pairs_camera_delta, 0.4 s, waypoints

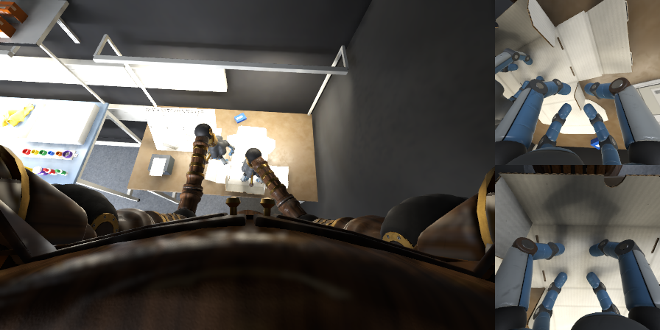R 33 59 1149, 1 37 93, -64 -71 29, 69, tips 0 -47 177, 43 1 176, -1 42 176, -45 0 177. L -136 -56 1097, 24 35 91, -92 37 11, 44, tips 0 32 178, 31 0 177, 0 -31 177, -32 0 177. Base. Head 2 69. Camera 1111, 0 -36 -93

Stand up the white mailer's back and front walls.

R: position x=+0 y=+6 z=+10 rotation rx=+0.4 ry=-0.7 rz=-0.2 grip=+8 thumb thumb_x=+0 thumb_y=-1 thumb_z=+2 index index_x=+4 index_y=-1 index_z=+2 middle middle_x=+1 middle_y=+6 middle_z=+2 ring ring_x=-4 ring_y=-1 ring_z=+1 | L: position x=+22 y=-30 z=+19 rotation rx=-3.0 ry=-13.0 rz=-8.5 grip=-9 thumb thumb_x=+0 thumb_y=-5 thumb_z=+2 index index_x=-5 index_y=+0 index_z=+2 middle middle_x=+0 middle_y=+5 middle_z=+1 ring ring_x=+5 ring_y=+0 ring_z=+2 | base forward=+0 left=+0 turn_left=+0.0 | head pan=-0.1 tilt=+0.0
